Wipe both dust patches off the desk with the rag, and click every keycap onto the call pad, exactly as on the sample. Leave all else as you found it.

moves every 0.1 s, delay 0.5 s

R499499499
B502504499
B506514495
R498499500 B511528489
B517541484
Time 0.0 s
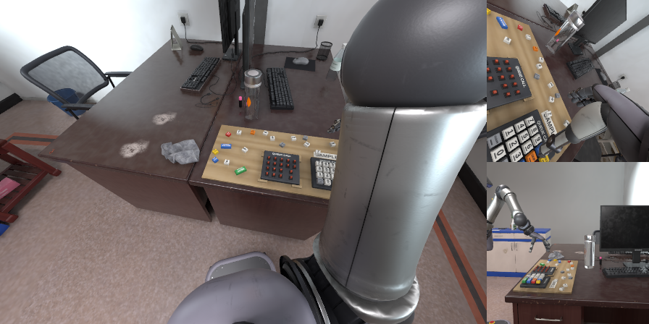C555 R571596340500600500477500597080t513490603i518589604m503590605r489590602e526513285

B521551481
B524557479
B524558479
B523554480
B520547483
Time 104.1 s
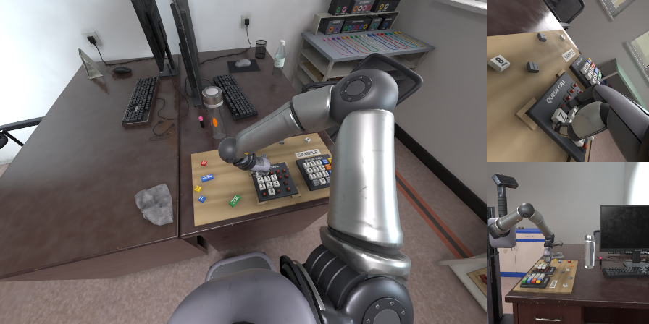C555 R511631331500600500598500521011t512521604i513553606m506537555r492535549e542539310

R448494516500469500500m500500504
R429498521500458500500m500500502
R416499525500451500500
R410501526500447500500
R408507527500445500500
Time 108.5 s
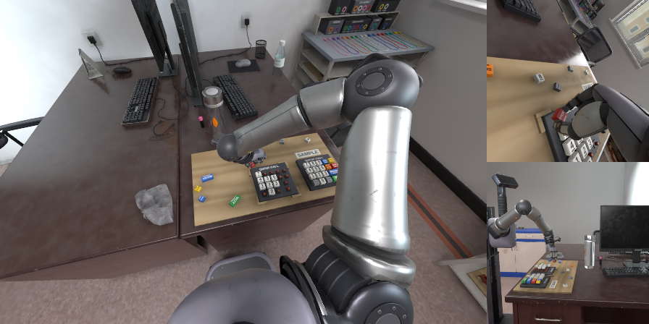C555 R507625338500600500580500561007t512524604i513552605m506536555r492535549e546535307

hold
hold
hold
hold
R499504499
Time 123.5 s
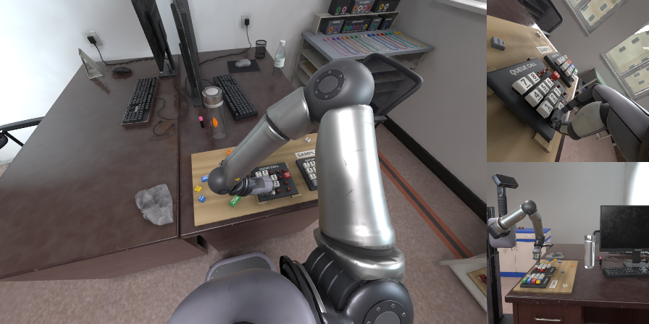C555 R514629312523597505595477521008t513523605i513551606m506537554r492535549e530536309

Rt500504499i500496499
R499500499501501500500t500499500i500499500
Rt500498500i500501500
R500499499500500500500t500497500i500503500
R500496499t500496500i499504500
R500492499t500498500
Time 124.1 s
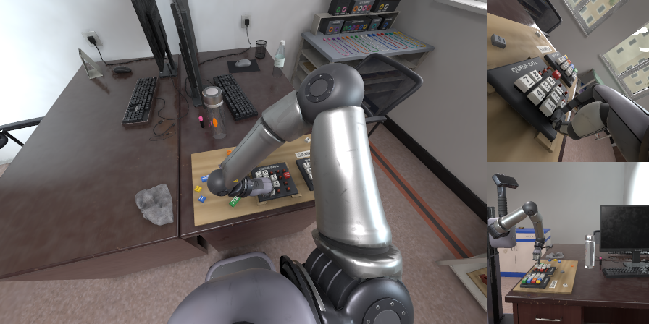C555 R514630312524597505595475520008t513523605i513551606m506537554r492535549e528537309

R499485499t500501500i499504500
R498480499i500504500
R498482499i500504500m500500502r500500502
Ri500502500m500500504r500499504
Rm500500505r500499505
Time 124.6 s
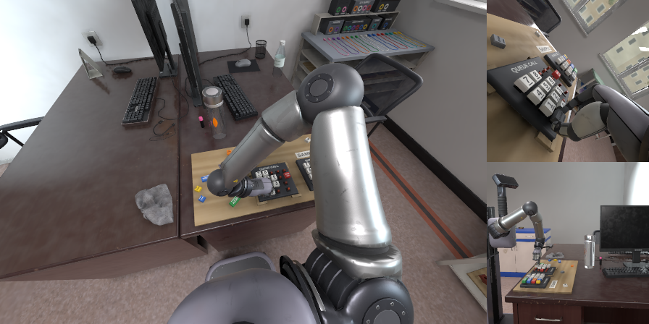C555 R514630312524597505595476520013t513519605i513553606m506537554r492535549e529537309

R499498500i500499500m500500505
Rm500500504r500500502
Rm500500502r500500501
R498500501500498501500t500497500i500503500m500500502r500500501
R493500509500492502500t500494500i500507500
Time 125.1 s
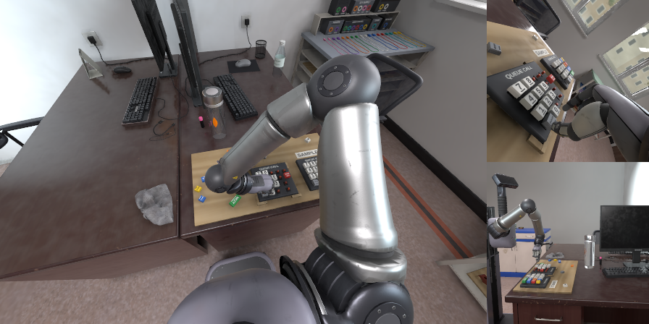C555 R514624312524597505595476520014t513521605i512558606m506537557r492534552e531533307

R486500520499483504500
R476499537498470506500t500496500
R468499550497458507500
R462499559496450507500
R459500563495446506500
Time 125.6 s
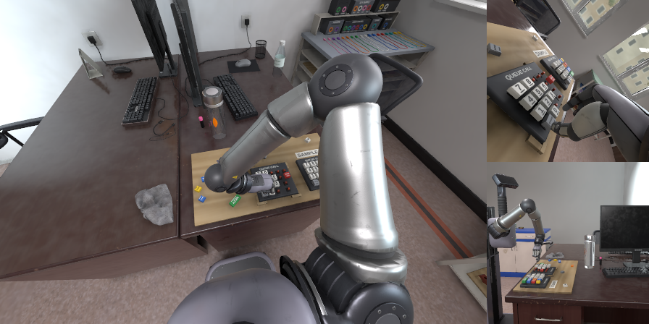C555 R513624313523597505595476522017t513518605i513561606m506537562r492534555e531533307

R457500566495445505500
R456501567495445504500
R456507567494444503500
R458514566494445502500
R464523558494452502500
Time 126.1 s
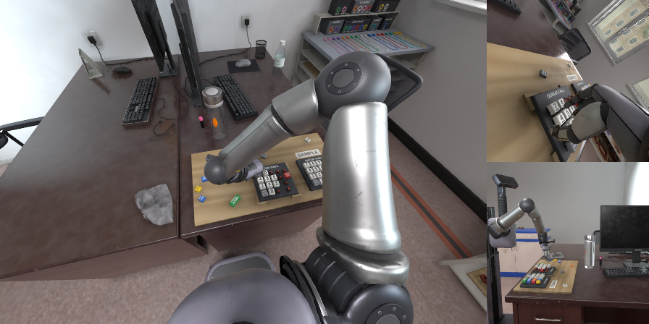C555 R502624331511599509573486567023t513515605i512564606m506537563r492534555e534533307

R471527547494462501500
R482522530496475501500
hold
R495506505
R498501501
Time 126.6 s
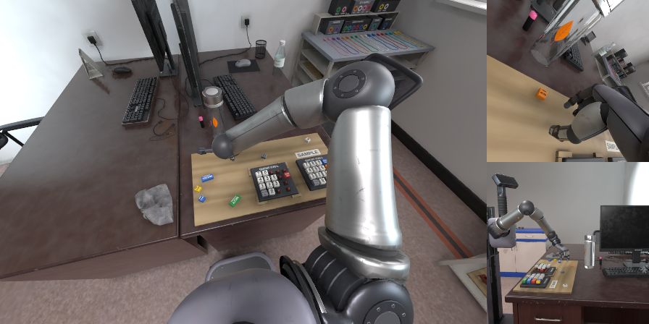C555 R485628355501600504512496599023t513515605i513565606m506537563r492534555e538539310

hold
hold
R499507499t500506500i500494500
R499514499500501500500i500493500e499512505
R499514499t500506500i500493500e498511505
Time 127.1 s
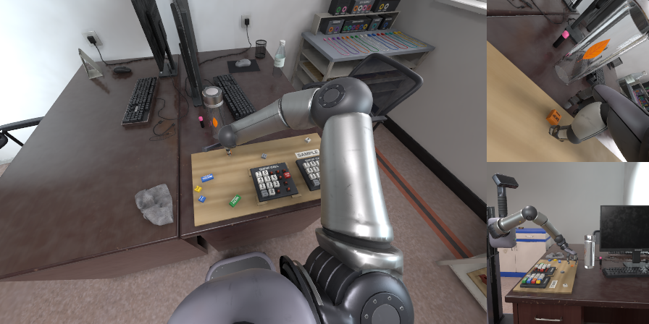C555 R480634363500600500490500600023t513515605i512565606m506537563r492534555e537544313

Rt500505500i500493500
Rt500505500i501493500
R499501499500500500500t500505500i501493500
Rt500502500i501494500
R499498499t500504499i500494498m500500499
R500487499t500508498i501491497m500500497r500500498
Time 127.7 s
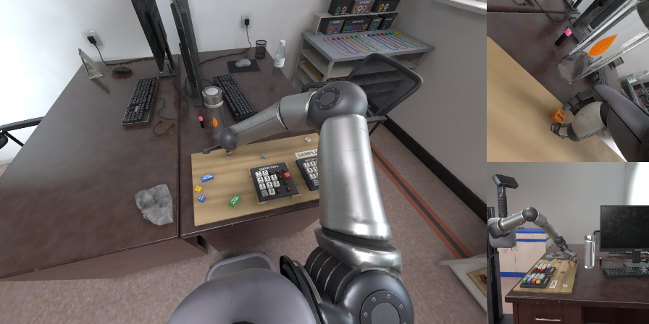C555 R480637363500600500491500600013t513521605i513557606m506537563r492534555e537547314

R500475499500501500500
R504464497500508500500t501511497i502491497m500500497r500500497
R509462493500516500500t501510498m500500497
R517470487500529500500r500500498
R523482483500539500500m500500497r500500498
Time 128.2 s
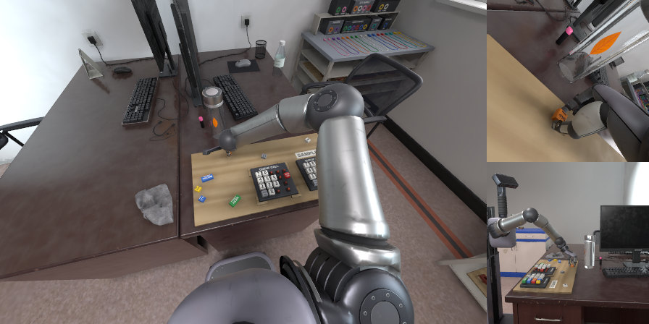C555 R480638363500600500491500600008t513523605i513552606m506537562r492534555e537547314

R526492480500546500500
R528497480500549499500m500500497r500501498
R529499479500551499500
R529499479500551499500
R529499479500552499500
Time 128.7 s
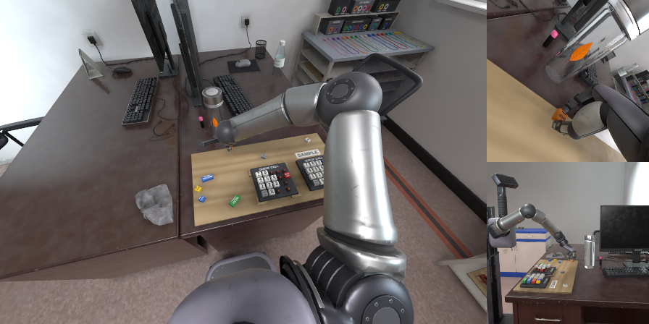C555 R483626361500600500509500600008t513523605i514551606m506537557r492534551e538539311

R529499479500551499500t502510498m500501500r500501499
R529499479500551499500
R530499479500551500500
R530499479500551500500
R530499479500551500500
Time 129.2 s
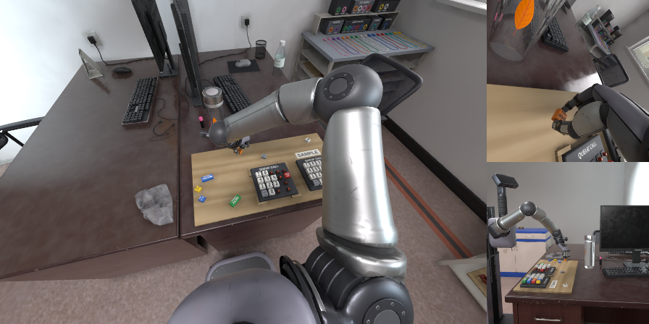C555 R493625354499600500563500578008t513523605i514551606m506537554r492535549e535538310

R529499479500551499500
R529499479500552499500
R529499479499552499500
R529499479499551500500
R530500479500551500500
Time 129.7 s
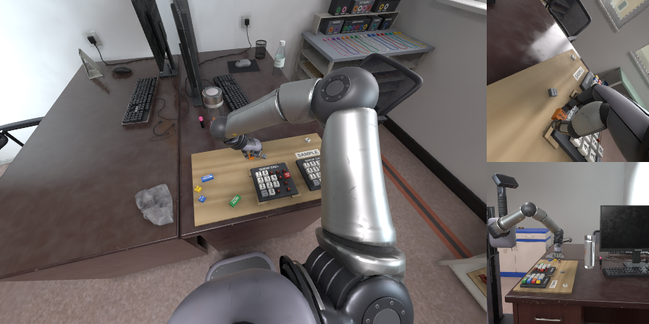C555 R506625346499600500599501514008t513524605i514552606m506538554r492536548e536539311

R529499479500551500500
R529499479500551500500
R528500479500550500500
R524503482500544500500
R519506485499535499500
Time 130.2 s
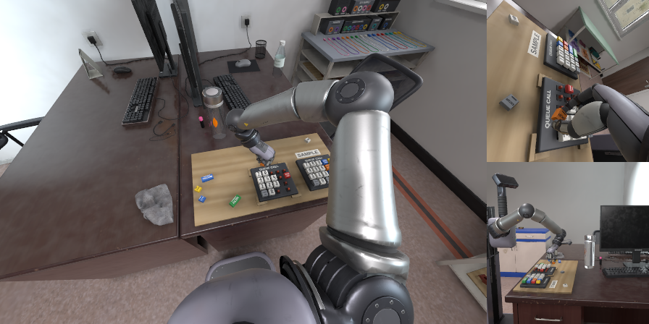C555 R517625338500600500585500448008t513524605i514552606m506538554r492536548e546541311

R512506490499522500500
hold
R502501498500505500500
R500500499
hold
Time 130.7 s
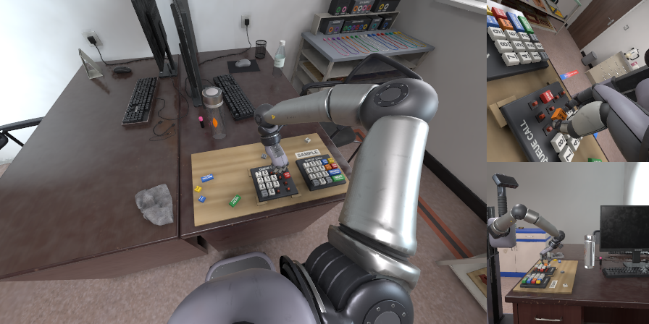C555 R528626331500600501536501407008t513524605i514552606m506538554r492536548e560542307

hold
R499504499
R499508498500501500500
R499511498
R499511498
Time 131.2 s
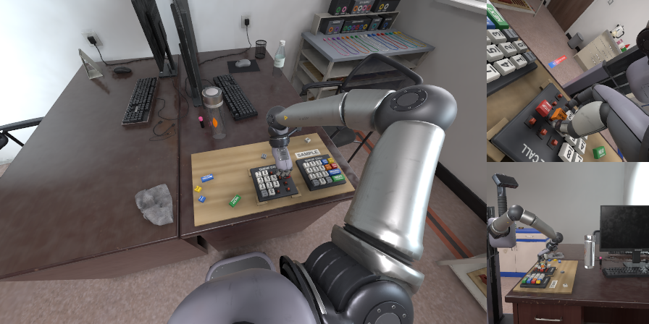C555 R531627329500600500522500402008t513524605i514552606m506538554r492536548e563543306

R499508499
hold
hold
hold
hold
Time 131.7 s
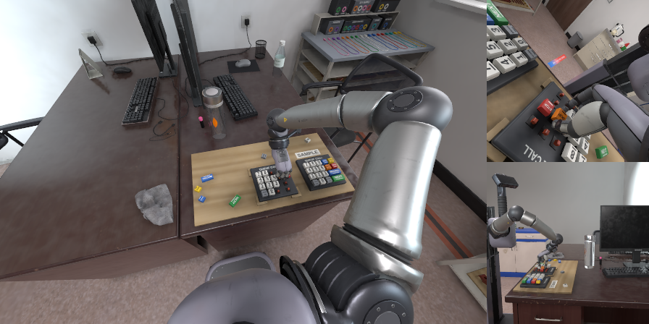C555 R531630329500600500521500402008t513524605i514552606m506538554r492536548e562544306

R500499499500501500500t501505499i500496499
Rt500499500i500499500
Rt500498500i500501500
R499498499500500500500t500497500i500502500
R499495500t500497500i500504500
R499491500t500494500i500508500m500500502r500499502
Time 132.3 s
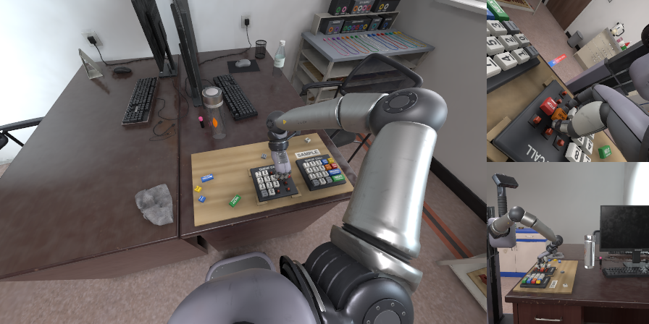C555 R530631329500600500521500402008t513524605i514552606m506538554r492536548e562545307

R499484500t500493499i500510499m500499504r500499504
R497479498t499495499i499507499m500499506r500499505
R485482495500503500500r500499504
R470488491500507499500m499500504r500499503
R447495485500513499500
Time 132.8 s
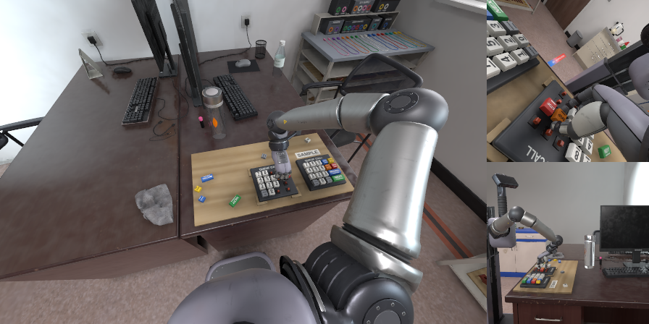C555 R531630329500600500521500402014t513520605i513556606m506538554r492536548e562544307

R427498480500518499500r500500501e471500512
R414500476500521500500e472511516
R408500475500523500500e474522519
R406500474500524501500e473528520
R405500474500524501500e469531520
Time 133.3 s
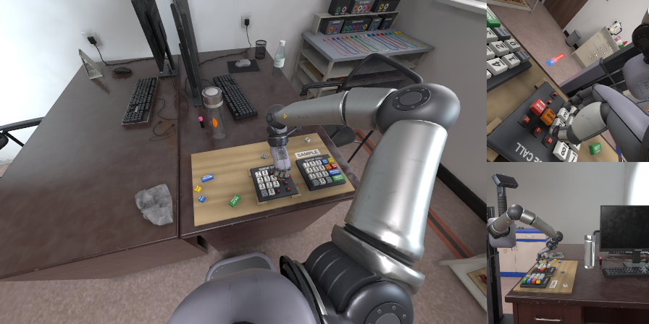C555 R526625328500600500517500401023t513514604i513564605m505537561r492534554e560542306

R405506474500524501500e461531519
R407514474500523501500e455533517
R418523477500521501500
R434528481500517501500e460529509
R457523487e473522505
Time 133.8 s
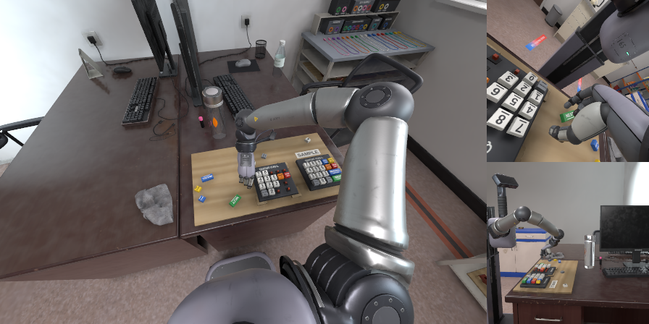C555 R494625319501600500490500401023t513514604i513564605m505537562r492534555e549548313

R477514493500506501500
R490506497
hold
hold
hold
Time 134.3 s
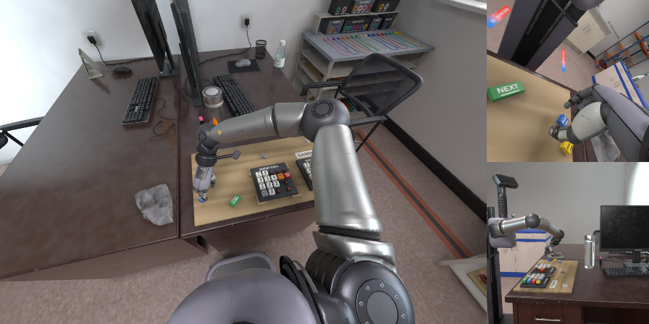C555 R463631310501600500463500407023t513514604i513564605m505537562r492534555e533559318

R500507499500501501500t500504500i500496500
R500513499t500505500
R500513499500502500500t500505500i500495500
Rt500504500i500496500
R499503499t500504500i500496500
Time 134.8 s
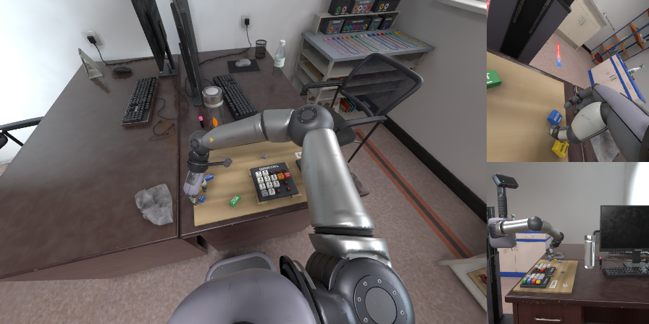C555 R459634309501600500460500408023t513514604i513564605m505537562r492534555e531560318

Rt500504500i500496500
Rt500504500i500496500
R500498499t500504500i500495500
R500487499t500504500i500495500
R501475500500498500500t500502500i500497500
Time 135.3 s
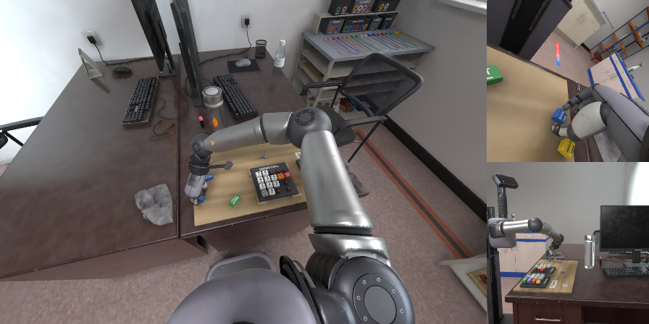C555 R459637309500600500458500409014t513520604i513558605m505537562r492534555e531562318

R508465503500492500500t500503499i500496499
R518462506500483500500t500507498i501493498m500500497r500500498
R532471511500471500500
R544483516500460500500t500508498i501492498r500500497
R552492519500453500500t501508498m500500497
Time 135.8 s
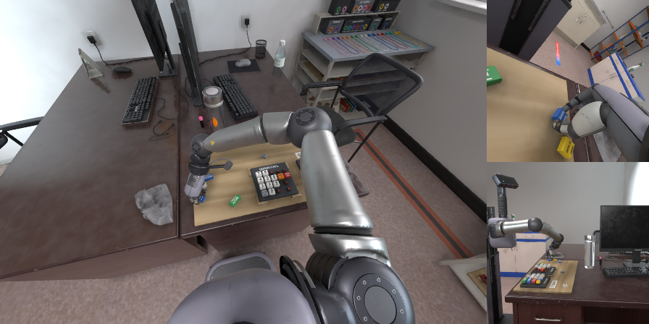C555 R459635309500600500458500409009t513524605i513554606m505537562r492534555e531561318

R555497520500449500500r500500498
R557499521500448499500m500500497r500500498
R558499520500447499500
R558499521500448499500m500500498r500501498
R558499521500447499500
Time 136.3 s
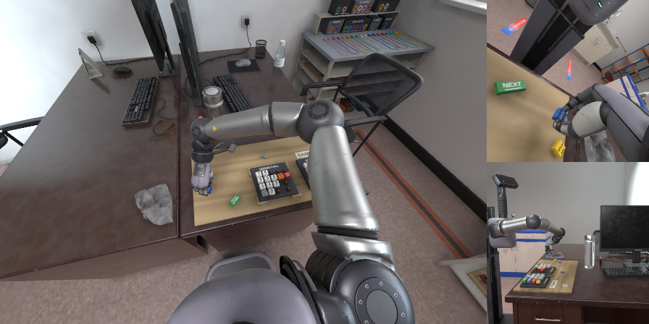C555 R471625314500600500494500400007t512525604i513553605m505537559r492534552e535557318

R558500521500447499500e523485493
R558499520500447499500e525479490
R557499520500447499500m500500499r500501499e530480488
R557499520500448499500e533476484
R557499520500448499500e539480481
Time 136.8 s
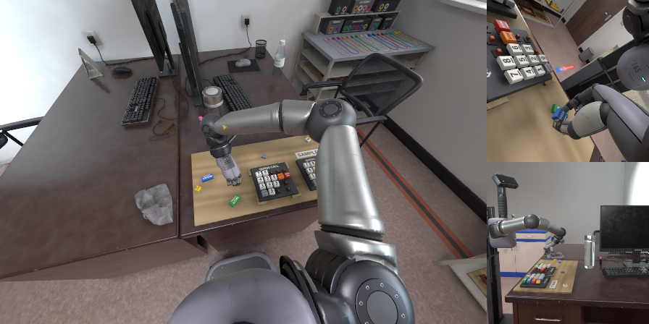C555 R492625322499600500559501419007t513525604i513553605m505537555r492535549e541556317

R556500519500449499500e544483477
R549503516500455499500
R539506513500464499500
R524506508500476499500
hold
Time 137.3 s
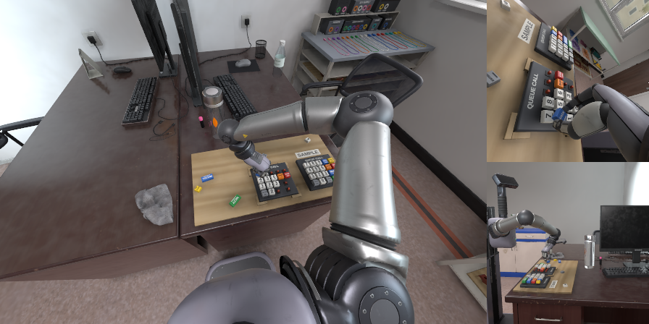C555 R515625330499600500597501476007t513525604i513553605m505537554r492536548e553548312

hold
hold
hold
hold
R500503499500501500500
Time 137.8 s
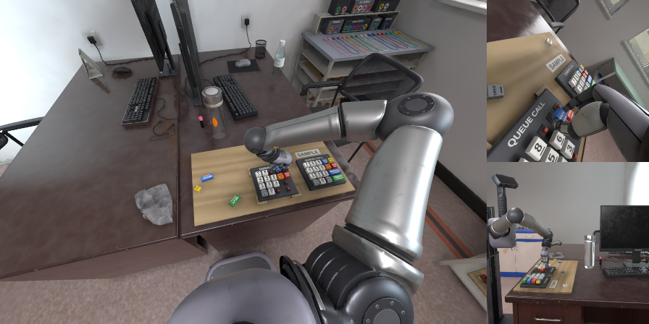C555 R529626336500600500598500521007t513525604i513553605m505537554r492536548e566546306

R500508499500502500500
R500511499
R499511499
R499508499
hold
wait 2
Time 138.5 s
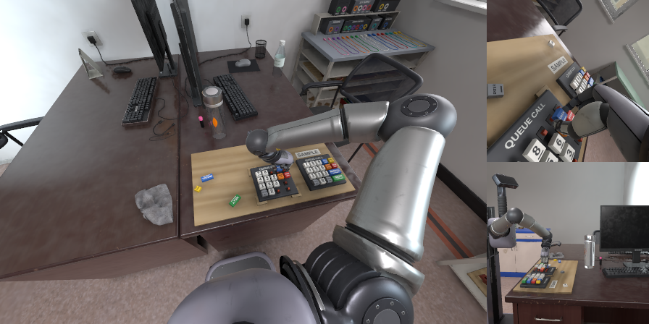C555 R529628336500600500598500522007t513525604i513553605m505537554r492536548e566547306

hold
R499499499500501500500t500506499i501494499
R499499499500502500500t500502500i500498500
R500499500500501500500t500499500i500501500
R500498500t500498500i500502500
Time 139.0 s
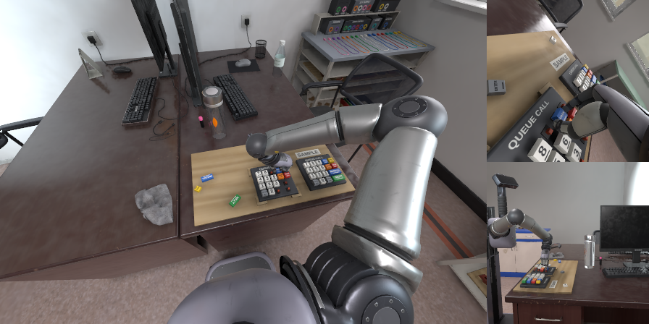C555 R529631335500600500598500521007t513525604i513553605m505537554r492536548e565548307

R500496499500499500500t500497500i500503500
R499492499t500496500i500504500
R499484499500499501500t500492500i500509500m500500504r500499503
R501479501500499503500r500498505
R510481511499497504500m500500505r500498505
R521488523499493505500m500500505r500499504
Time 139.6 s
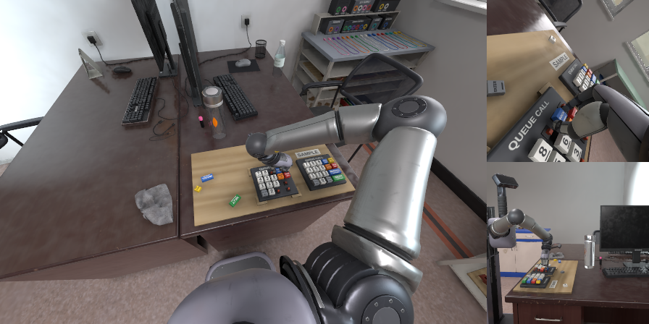C555 R529630336500600500598500520010t513523605i513555606m505537554r492536548e565548307

R537494542498487505500
R550498557498483505500
R560499567498479505500r500500501
R564501571498478505500
R566506573499477504500
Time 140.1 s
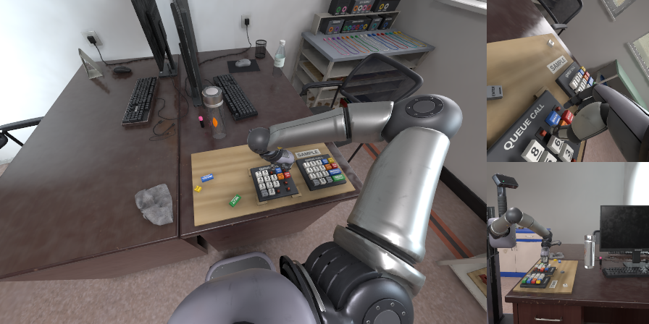C555 R531625337497600499597503522023t512515605i513564606m505537559r492534553e570546303

R566514572499478504500
R558523564499480504500
R547527551499484503500
R530522533499489502500
R515513518500494501500
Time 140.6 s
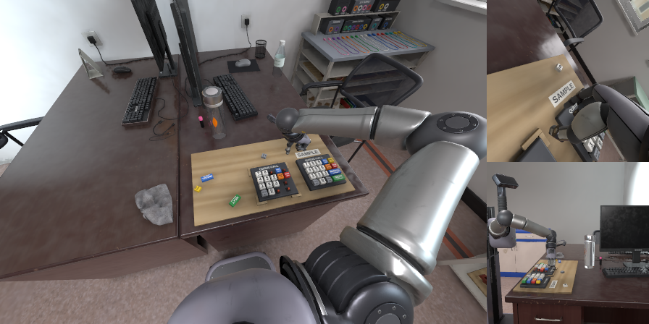C555 R547624357491599495591511541023t512514605i513565606m505537562r492534555e579550298

hold
hold
hold
hold
R500506499500501500500t500505500i500494500
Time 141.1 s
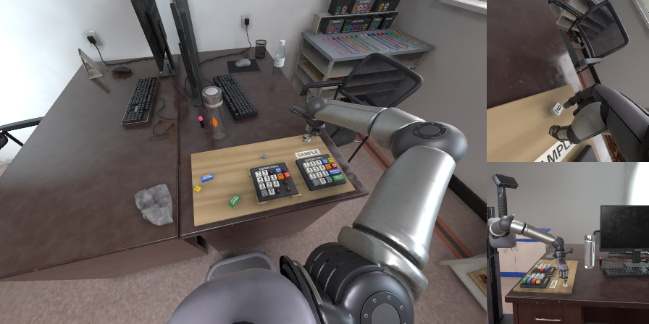C555 R568633380487598489577517562023t512514605i513565606m505537562r492534555e577558302

R500512499500502500500i500493500
R500513499t500505500i500492499
R500509500t500505500i500492499
Rt500505500i500493500
Rt500505500i500495500
Rt500505500i500495500
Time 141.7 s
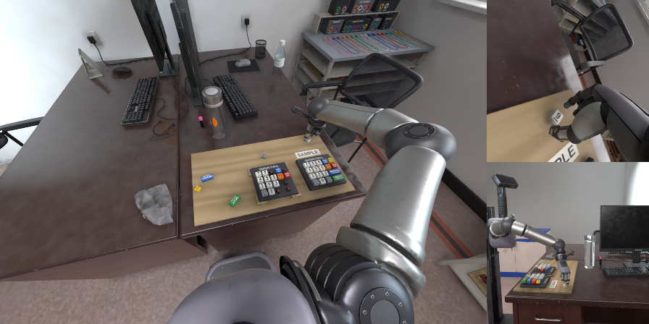C555 R569634381487599489576517563020t512517605i513562606m505537562r492534555e576559303

Rt500502499i500497499
Rt500506498i501493498m500500499r500500499
Rt501507497i502492497m500500497r500500497
Rt501508498i501492498
R499498499m500500497
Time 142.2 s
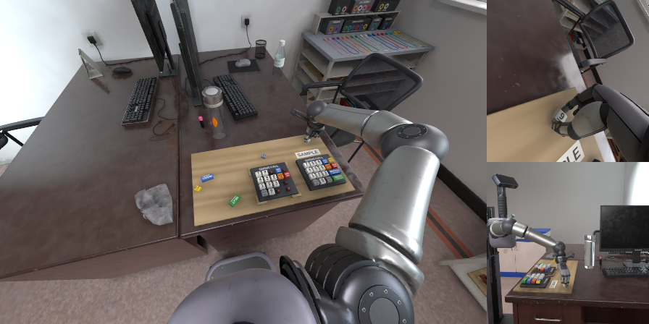C555 R570637382487599489577517562009t513523605i513553606m505537562r492534555e576560304

R499488499m500500497r500500498
R498475497500499500500r500500498
R490464490500494500500
R479461480500487500500m500500498r500500498
R464470465500477500500e527490471
